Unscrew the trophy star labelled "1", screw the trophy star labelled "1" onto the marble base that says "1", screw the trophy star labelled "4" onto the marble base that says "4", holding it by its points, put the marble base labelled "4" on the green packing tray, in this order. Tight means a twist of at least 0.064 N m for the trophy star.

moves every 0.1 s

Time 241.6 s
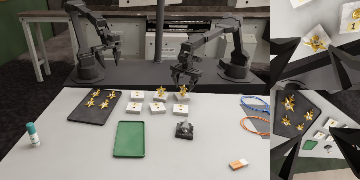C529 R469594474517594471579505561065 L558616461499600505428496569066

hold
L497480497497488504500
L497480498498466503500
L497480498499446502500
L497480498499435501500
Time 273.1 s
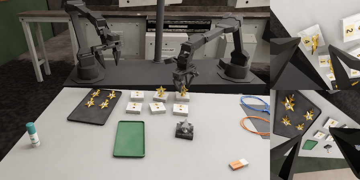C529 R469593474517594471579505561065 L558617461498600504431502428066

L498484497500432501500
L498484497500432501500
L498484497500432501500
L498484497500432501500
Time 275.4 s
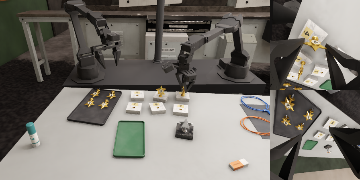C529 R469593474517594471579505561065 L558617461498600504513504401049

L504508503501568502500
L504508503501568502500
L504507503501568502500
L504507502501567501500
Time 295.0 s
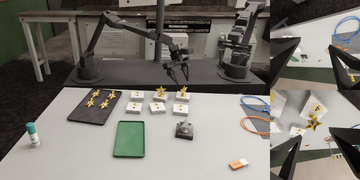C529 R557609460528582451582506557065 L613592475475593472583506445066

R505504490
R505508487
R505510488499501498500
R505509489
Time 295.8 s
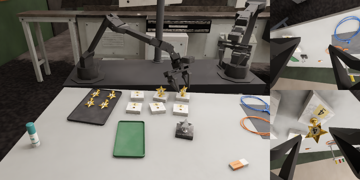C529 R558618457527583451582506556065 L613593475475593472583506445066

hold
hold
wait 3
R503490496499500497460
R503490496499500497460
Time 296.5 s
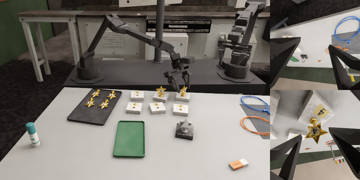C529 R558618457527583451582506556050 L613593475475593472583506445066

R503490496499500497460
R503490497498500497490
R503482497498500497490
R503468497497499496490
R502453498497499495500
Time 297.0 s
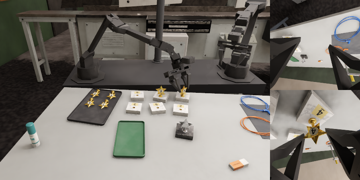C529 R558618456528583451583506556049 L613593475475593472583506445066

R503438499496499493500
R502427496
R501421492496500492500
R496432483497500493500
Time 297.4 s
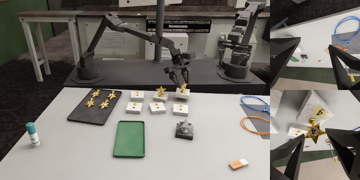C529 R558611456527583451582507557049 L613593475475593472583506445066

R490451470499500496500
R484468458501499498500
R479480449502499500500
R473490445503498501500
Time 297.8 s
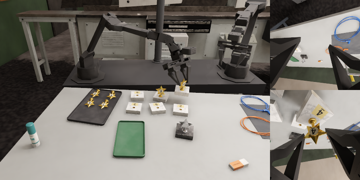C529 R554605447527584453580507559049 L613593475475593472583506445066

R469496445503498501500
R467494446503498500500
R466490448502498499500
R466489450501497498500
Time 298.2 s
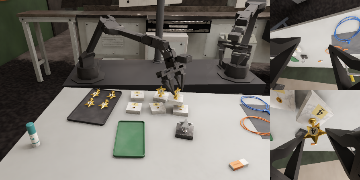C529 R543607431525587459578507562049 L613593475475593472583506445066

R465488451501497498500
R464488452501496497500
R461487452500496497500
R460487453500496496500
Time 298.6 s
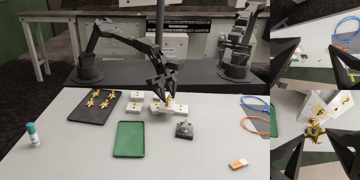C529 R532608417527589463574505567049 L613593475475593472583506445066

R460486455499496496500
R460486456498496496500
R458486457498496495500
R457485457497496495500
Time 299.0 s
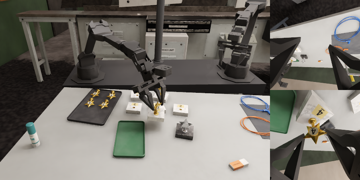C529 R521608406530589465571504570049 L613593475475593472583506445066

R455484458496496495500
R454483459495496495500
R454482461495495494500
R458485465495496494500
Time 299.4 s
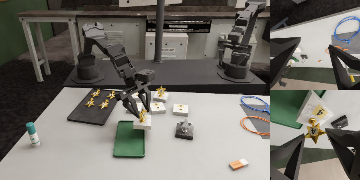C529 R505608393536587465566503575049 L613593475475593472583506445066

R464492470495497495500
R474498479
R486501487496499497500
R494499492
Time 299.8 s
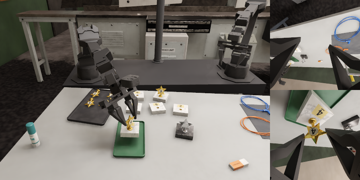C529 R495609386539585465564503577049 L613593475475593472583506445066

R499498496
hold
R500491498
hold
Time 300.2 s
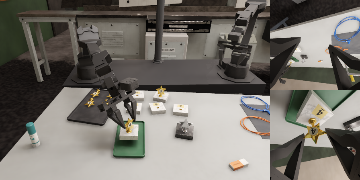C529 R495612386540585464564503577049 L613593475475593472583506445066

hold
hold
R501488498
R503491499498500498500
R505494501499500498500
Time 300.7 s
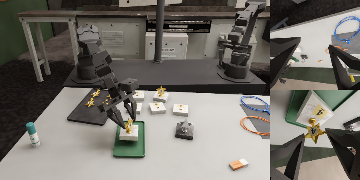C529 R495612386540585465564503577049 L613593475475593472583506445066

R507501503500499499500
R509507505501499499500
R508510506
R507509505501500499500
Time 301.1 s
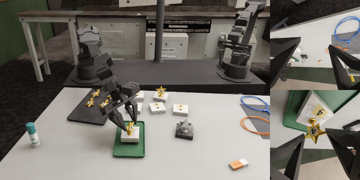C529 R496617387540586467563501578049 L613593475475593472583506445066

R505505503500500499500
R504501502
hold
R503501503
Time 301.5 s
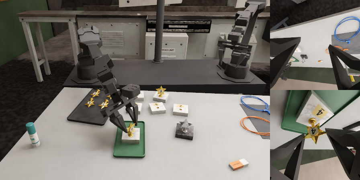C529 R496618388540585467563501577049 L613593475475593472583506445066

hold
hold
R503501503501500500518
hold
hold
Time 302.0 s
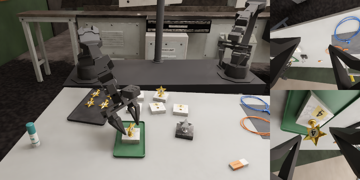C529 R496619388540586467563500577066 L613593475475593472583506445066

R502496501
R499486500498500500500
R495469500497501499500
R491454502496501499500
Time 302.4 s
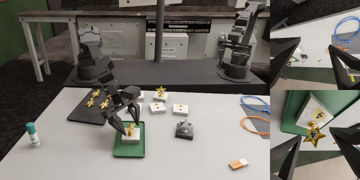C529 R496620388539586468563500577066 L613593475475593472583506445066

R489441504495502498500
R488430507
R488430513493501497500
R487436519
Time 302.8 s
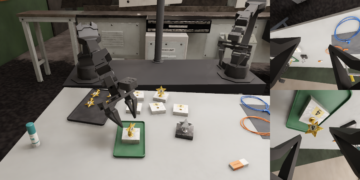C529 R494613390539586468564500577066 L613593475475593472583506445066

R485441524494499497500
R484444528
R484445530
R485448529
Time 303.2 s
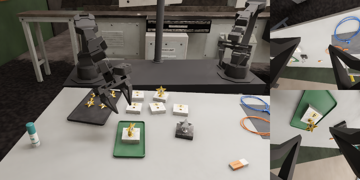C529 R489603400540586468563500577066 L613593475475593472583506445066

R487453525
R490460518
hold
R496471505
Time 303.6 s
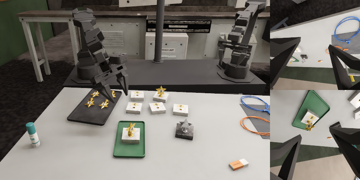C529 R486597406540586467563500577066 L613593475475593472583506445066

hold
hold
hold
hold
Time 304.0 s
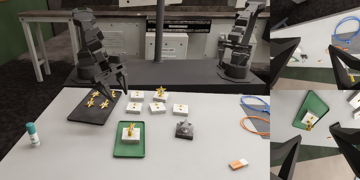C529 R486597407540586467563500577066 L613593475475593472583506445066

hold
hold
hold
hold
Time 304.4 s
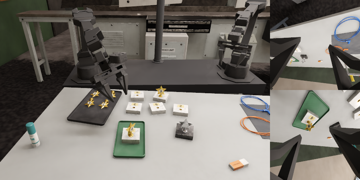C529 R485597407540586467563500577066 L613593475475593472583506445066

hold
hold
hold
hold
hold
hold
hold
hold
hold
hold
hold
hold
hold
hold
hold
hold
hold
hold
R499475500
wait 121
R500477500495500498500
done
